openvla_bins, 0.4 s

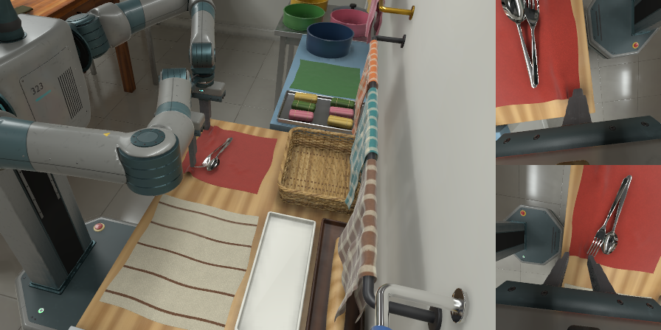R -188 -14 1128, -3 74 67, 97 19 -16, 44. L -143 -137 1322, -2 75 67, -97 -19 17, 0. Base. Camera 1616, 3 -74 -67

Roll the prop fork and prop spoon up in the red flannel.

128 128 128 128 128 128 88 121 126 128 128 128 128 0 128 128 128
